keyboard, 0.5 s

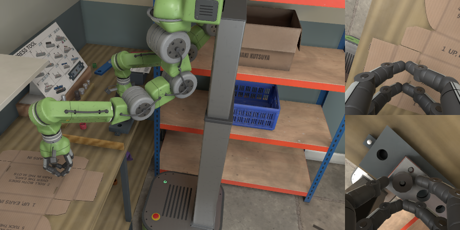R -198 902 1197, -1 100 -1, -52 0 85, 36, tips 18 -26 147, 18 26 146, -18 5 141, -18 -5 141. L -364 835 746, 0 100 0, -97 0 -23, 0, tips 18 10 146, 18 -3 146, -18 -6 146, -18 7 146. Base. Camera 985, 2 62 79, 100 -3 0

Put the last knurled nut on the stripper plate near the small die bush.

R> r24 w1
